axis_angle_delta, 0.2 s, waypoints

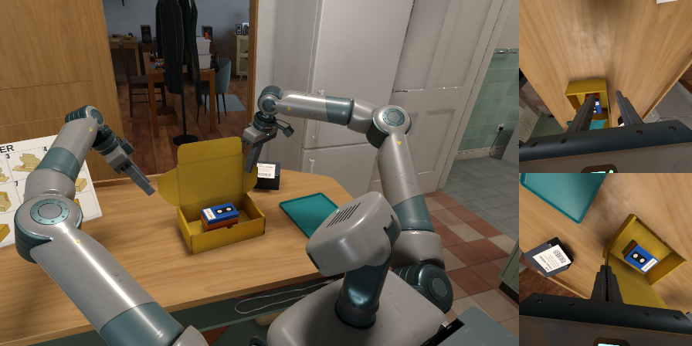R 685 -156 1086, 24 11 -96, -37 93 1, 2. L 733 175 1082, -1 -50 -87, 100 -3 0, 50. Base. Camera -177 358 1631, 73 -47 -49, -52 -85 5

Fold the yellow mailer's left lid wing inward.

right position: 0.0 0.1 -0.1; rotation: 0.92 0.39 0.06 0.6; gripper: 0.0
left position: 0.3 -2.9 -2.2; rotation: 0.00 0.10 -0.99 1.0
base: 0.0 0.0 0.0
